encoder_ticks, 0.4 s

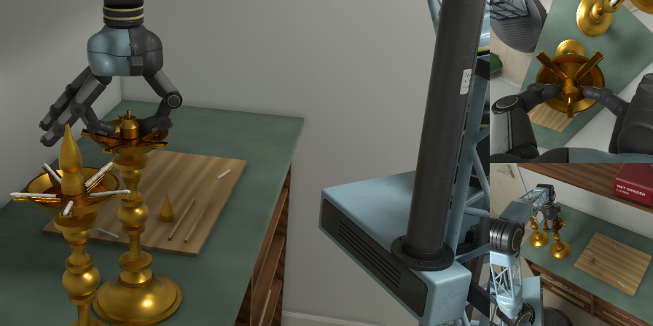R joints -46 15 23 107 -7 59 -8, 291 532 334, 0 1 -100, 16 99 1, 39, tips 0 -32 158, 30 123 158, 0 31 160, -30 125 157. Torso joints 546. Base. Camera -689 796 756, 81 -39 -43, -42 -91 3
1519,2215,2315,3268,1972,2720,1955,39,0,-32,158,30,123,158,0,31,160,-30,125,157,546,0,0,2048

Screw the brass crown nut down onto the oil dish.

1560,2221,2363,3268,1958,2722,1674,40,0,-31,157,30,125,157,0,30,160,-30,125,157,546,0,0,2048
